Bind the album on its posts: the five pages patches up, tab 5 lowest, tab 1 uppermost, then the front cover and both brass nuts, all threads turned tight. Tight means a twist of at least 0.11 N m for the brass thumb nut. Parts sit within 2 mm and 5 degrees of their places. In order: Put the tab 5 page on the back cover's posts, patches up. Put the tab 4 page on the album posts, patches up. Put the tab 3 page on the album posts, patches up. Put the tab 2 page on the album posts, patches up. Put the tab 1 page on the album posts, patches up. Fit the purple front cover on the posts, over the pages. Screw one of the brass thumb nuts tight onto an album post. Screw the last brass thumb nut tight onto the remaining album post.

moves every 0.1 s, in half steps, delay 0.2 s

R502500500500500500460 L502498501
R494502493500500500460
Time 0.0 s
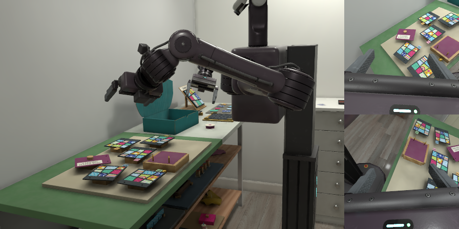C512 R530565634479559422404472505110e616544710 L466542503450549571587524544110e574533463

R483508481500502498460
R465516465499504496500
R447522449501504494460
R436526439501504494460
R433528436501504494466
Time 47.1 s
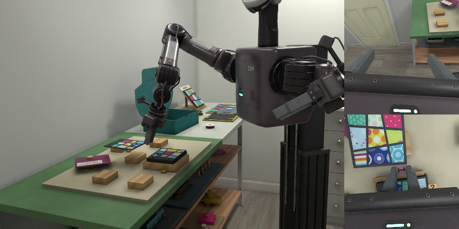C512 R473601592469594514542500591019e505497644 L555542431415549520535523591110e662533474

R511498510498464500500e511524553
R513498511498464500500e515522552
R513500511500464500500e515526552
R513498511500464500500e517534552
R513500511500464500500e520530551
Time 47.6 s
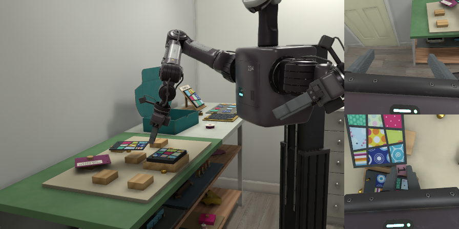C512 R477601594466594502508501600019e508503658 L555542431415549520535523591110e662533474

R515500511500464500500e522532550
R513498511500462500500e524536550
R513498511500462500500e528534549
R515500511500464500500e527538543
R515500511500464500500
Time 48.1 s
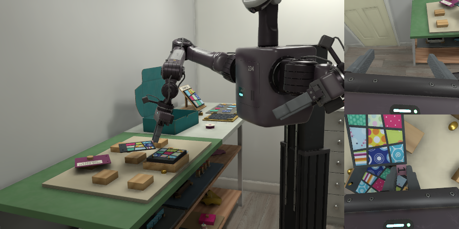C512 R480601597467594490472500596019e515512672 L555542431415549520535523591110e662533474

R515500511498464500500
R515500511498464500500
R515498511500464500500
R515498511500464500500
R515500511500462500500
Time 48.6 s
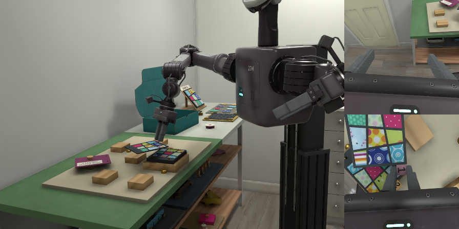C512 R484601599473594480441501581019e524520682 L555542431415549520535523591110e662533474

R515500513500462500500
R515500513500464500500
R515502511500464500500
R515506511498464500500
R515514511498470500500
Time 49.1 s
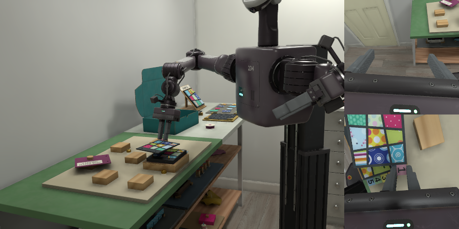C512 R488601602482594471417501555019e531525688 L555542431415549520535523591110e662533474

R513520509500478500500
R505514505
hold
hold
R502498501
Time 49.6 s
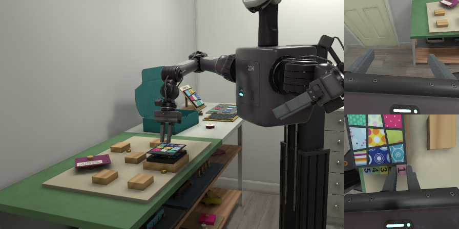C512 R490605603487594468409501540019e534527689 L555542431415549520535523591110e662533474

hold
hold
R502502501500498500500
R502504501
R502508500
R502510500
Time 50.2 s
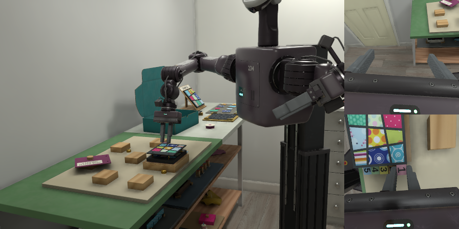C512 R490605603487594469408501540019e534527689 L555542431415549520535523591110e662533474

R502510501
R503510503
R503510503
R502508501
R502506500
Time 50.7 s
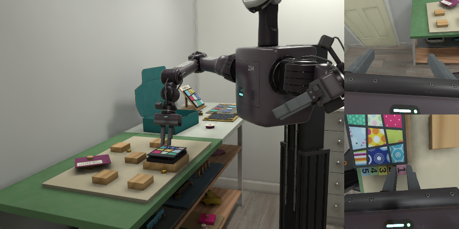C512 R490608603487594469408501540019e533528689 L555542431415549520535523591110e662533474

hold
hold
R500498502
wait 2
R500496502
R500498502
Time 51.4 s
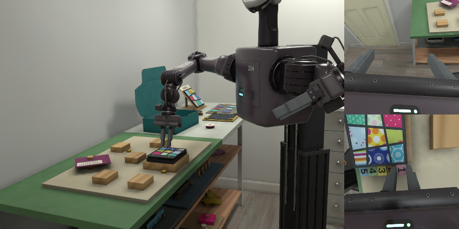C512 R490609603487594469408501540019e533528689 L555542431415549520535523591110e662533474

hold
hold
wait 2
R500496500
R500498500
hold
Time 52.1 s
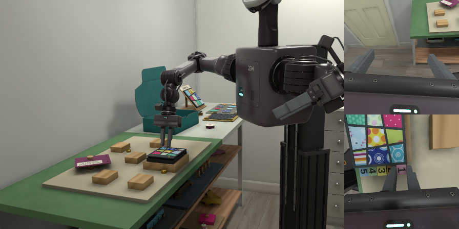C512 R490609603487594469408501540019e533528689 L555542431415549520535523591110e662533474

R502502501
hold
hold
hold
R500498502
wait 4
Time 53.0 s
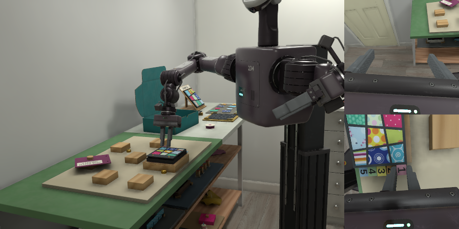C512 R490609603487594468408501540019e533528689 L555542431415549520535523591110e662533474

hold
R502500500
hold
R504498501
R505498503
hold
R501500504
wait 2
R500498502
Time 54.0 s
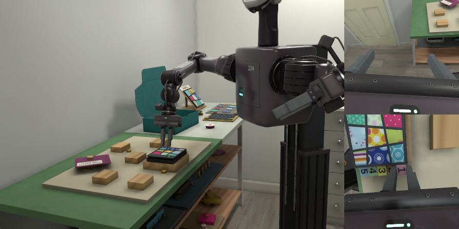C512 R490609603487594469408501540019e533528689 L555542431415549520535523591110e662533474

hold
hold
R500500500
hold
hold
R502498501
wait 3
R500500502
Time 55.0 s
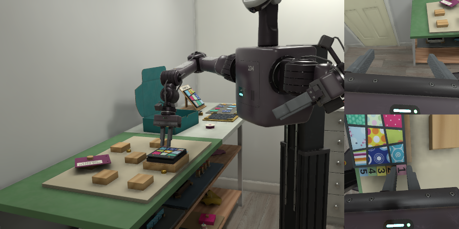C512 R490609603487594469408501540019e533528689 L555542431415549520535523591110e662533474

R499500502
hold
R500498500
R501498498
hold
R504500499
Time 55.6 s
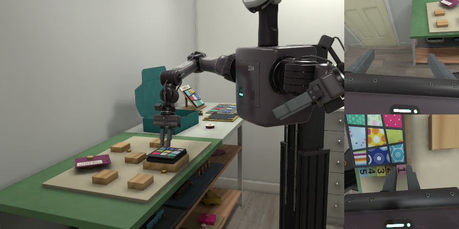C512 R489609603487594469408501540019e532528689 L555542431415549520535523591110e662533474

R506500499
R506498501
R505498503
hold
R503500505
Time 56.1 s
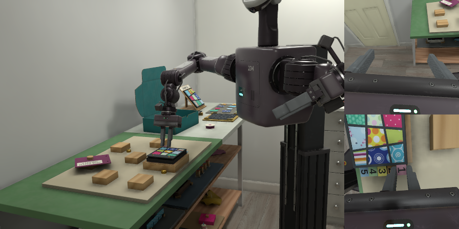C512 R490609603487594469408501540019e533528689 L555542431415549520535523591110e662533474

R501500506
R499500504
hold
R499498502
R500498500
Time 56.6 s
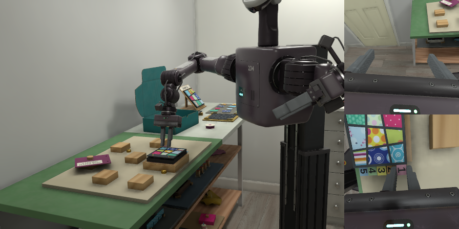C512 R490609604487594469408501540019e533528689 L555542431415549520535523591110e662533474

hold
hold
hold
R502492500
R502486500
R502484501
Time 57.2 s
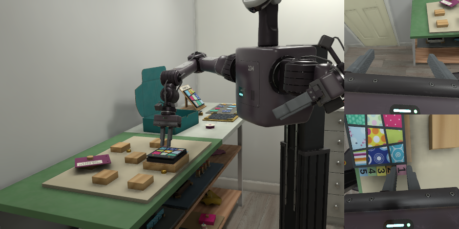C512 R490608603487594469408501540019e533528689 L555542431415549520535523591110e662533474

R500486502
R500490502
hold
hold
hold
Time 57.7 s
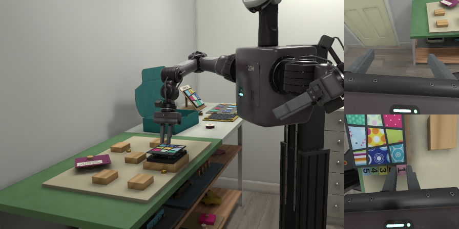C512 R490606603487594469408501540019e533528689 L555542431415549520535523591110e662533474

R502504501
R502506501
R502508501
R500510502
hold
hold
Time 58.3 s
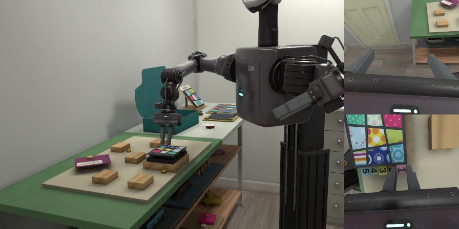C512 R490608603487594469408501540019e533528689 L555542431415549520535523591110e662533474

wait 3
R502502501
R502504501
R502504501
R500504502
hold
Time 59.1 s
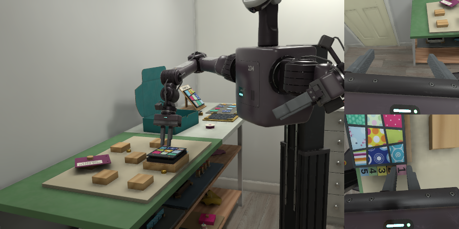C512 R490609603487594469408501540019e533528689 L555542431415549520535523591110e662533474

hold
hold
R502498500
R504498499
hold
hold
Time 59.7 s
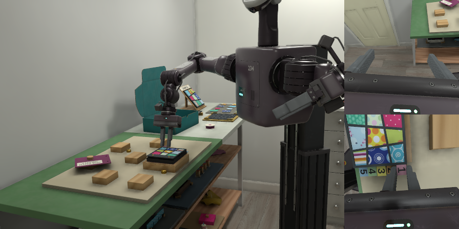C512 R490609603487594469408501540019e533528689 L555542431415549520535523591110e662533474

R500500502
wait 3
R502496501
hold
R501498504
R501502504
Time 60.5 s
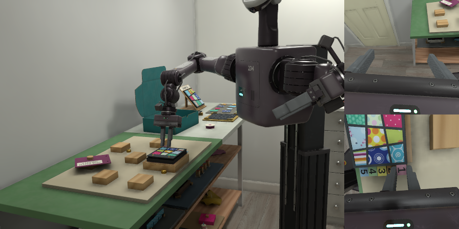C512 R490609603487594469408501540019e533528689 L555542431415549520535523591110e662533474

hold
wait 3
R500498500
hold
hold
hold
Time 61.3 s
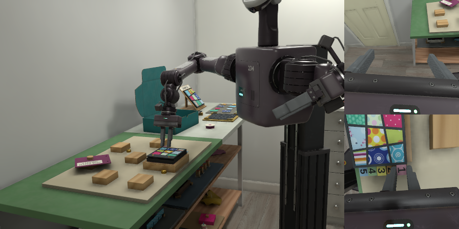C512 R490609603487594469408501540019e533528689 L555542431415549520535523591110e662533474

hold
R504500499
hold
R502498501
R503498503
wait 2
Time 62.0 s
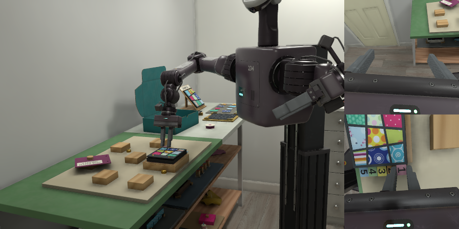C512 R490609603487594469408501540019e533528689 L555542431415549520535523591110e662533474

R501500504
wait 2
R500498502
hold
R500498500
hold
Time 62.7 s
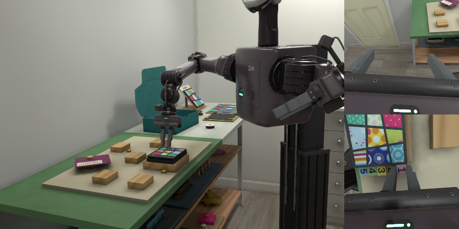C512 R490609604487594469408501540019e533528689 L555542431415549520535523591110e662533474

hold
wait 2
R499500502
hold
R500498500
R502498500
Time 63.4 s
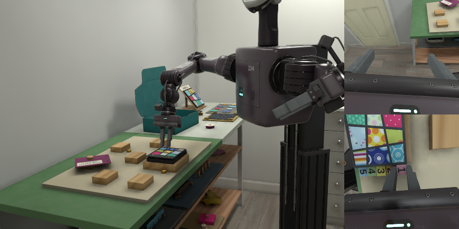C512 R489609603487594468408501540019e533528689 L555542431415549520535523591110e662533474

R504498499
hold
R504500499
R506500501
hold
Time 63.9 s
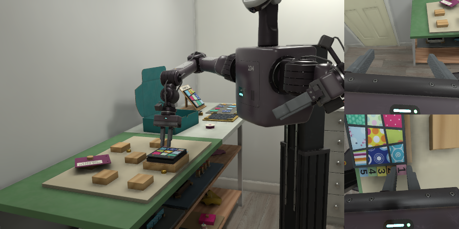C512 R490609603487594469408501540019e533528689 L555542431415549520535523591110e662533474

R503498505
hold
R501498504
R501500504
R499500504
hold
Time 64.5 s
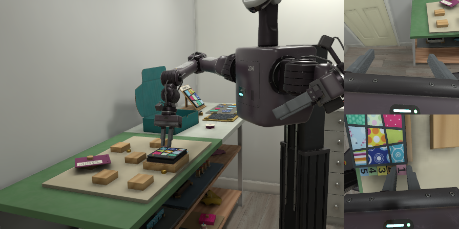C512 R490609603487594469408501540019e533528689 L555542431415549520535523591110e662533474

R500498500
hold
R502500500
hold
hold
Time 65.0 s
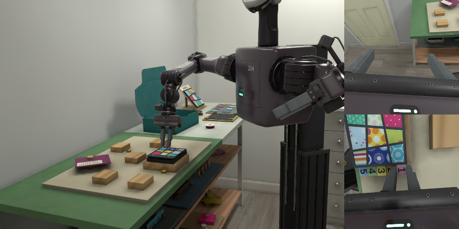C512 R490609603487594469408501540019e533528689 L555542431415549520535523591110e662533474

hold
R502498501502500500500
R500496502506500499513
hold
hold
hold
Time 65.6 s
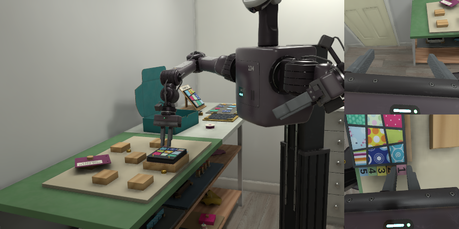C512 R490609603488595471408500540019e531527688 L555542431415549520535523591110e662533474

hold
hold
hold
hold
R498482500500500500512
R489464498498498500500
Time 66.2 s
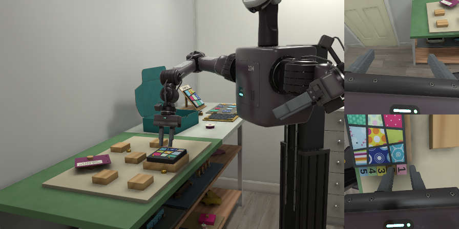C512 R490609603488595471408500540032e531527688 L555542431415549520535523591110e662533474

R458464489494492501500
R428474482492486502500
R410486476490482500500
R404494476490482500500e449472461
R402496476488482503500
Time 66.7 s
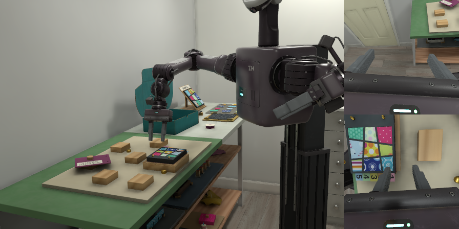C512 R475602600490593465405502531044e525524683 L555542431415549520535524591110e662533474

R402496476489482505500
R404498478488482503500
R404498478488480503500
R404498478488482503500
R402498476488482503500
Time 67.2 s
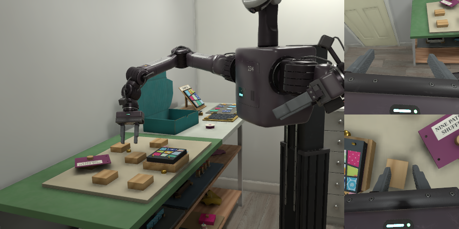C512 R448601593496589454401503512044e510520668 L555542431415549520535524591110e662533474

R402498476488482503500
R405500480490484502500
R414508484491486504500
R426518485491488504500e468546386
R453528491495492503500e482548416
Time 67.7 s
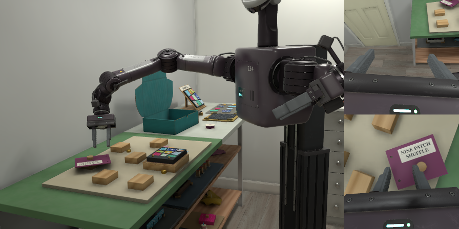C512 R421602586504583445400501495044e495523641 L555542431415549520535523591110e662533474

R477530497499496502500e492542449
R493520504e496528474
Re500512490
hold
hold
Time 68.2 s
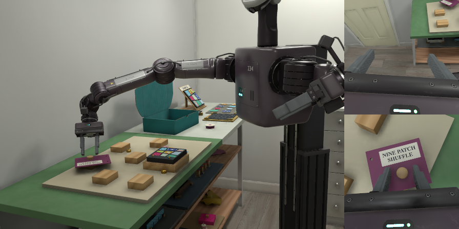C512 R414608584505582443400500491044e493532628 L555542431415549520535523591110e662533474

R501506504
R501512504
R501514504
R501512504498500500500
R503508503
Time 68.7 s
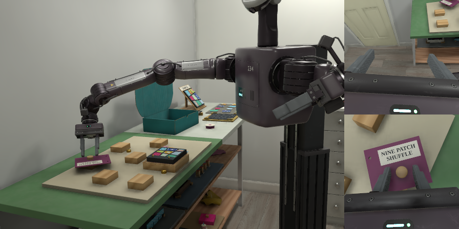C512 R414610584505582443400500491044e493533628 L555542431415549520535523591110e662533474

hold
hold
R505498503500500500460
R505498503500500500460
R503498503500500500460
hold
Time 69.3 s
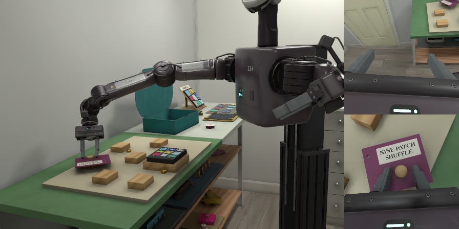C512 R414611585505582443400500491044e493534628 L555542431415549520535523591110e662533474

R502498501500500500466
hold
hold
hold
hold
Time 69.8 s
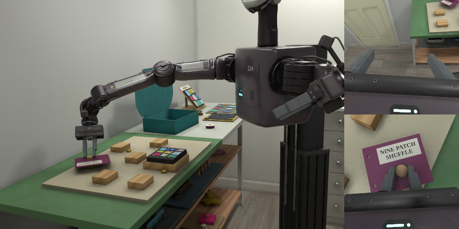C512 R414611585505582443400500491024e493534627 L555542431415549520535523591110e662533474

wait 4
R505498503
hold
hold
hold
R504476501
R507456502500504500500
R521452501500516500500
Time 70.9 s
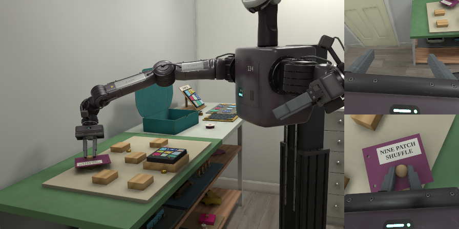C512 R414611585505582443400500491024e493533628 L555542431415549520535523591110e662533474

R537458499500528498500
R545468499500532500500e527486605
R549484497500534500500
R546494495500536500500
R546496495498538500500
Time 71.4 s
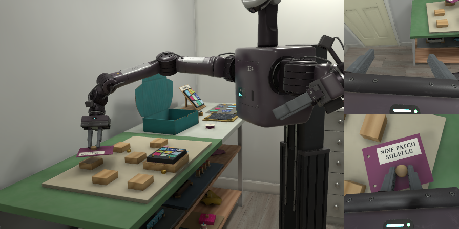C512 R422600584493582443401500513024e499526653 L555542431415549520535524591110e662533474

R546498495498538500500
R549498497498536499500
R547498497500536498500
R547500499500538500500
R547500499500538500500
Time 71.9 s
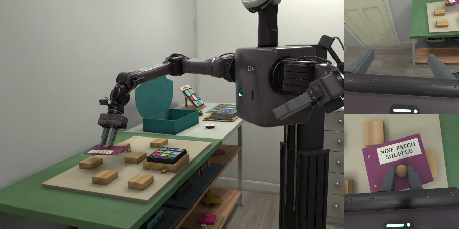C512 R434600583473582449412500547024e508529669 L555542431415549520535523591110e662533474

R547500499500536500500
R547500499500536500500
R547500499500538500500
R548498501500538500500
R548498501500538500500
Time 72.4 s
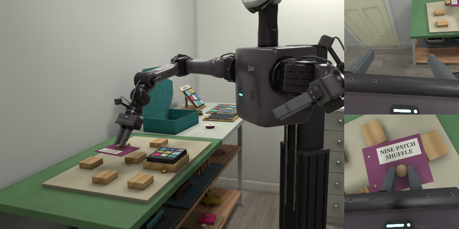C512 R447600582457582462434500575024e512530673 L555542431415549520535523591110e662533474

R549500500500538498500
R549500498500538498500
R549500500500538500500e467480457
R549500500500538500500e462470443
R549500500500538498500e458464428
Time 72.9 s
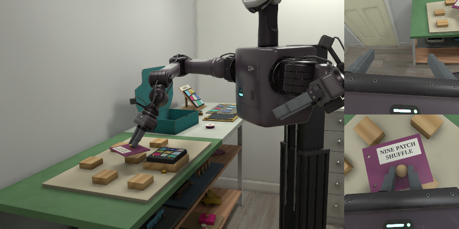C512 R460600581446582480465501594024e507528667 L555542431415549520535523591110e662533474

R549500500500538498500e461450417
R550500502500538500500e466444403
R552500502502538500500e473438395
R552498502500540498500e487426388
R552498504500540498500e503422386
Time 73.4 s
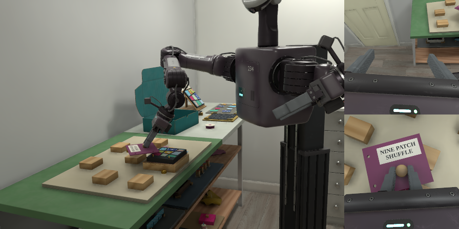C512 R474600581442582500500500600024e498514644 L555542431415549520535523591110e662533474

R552500504500540500500e513434390
R554500503500538500500e517450399
R554500503500538498500e523464408
R552504502500538498500e525468418
R544510502500532500500e524478428
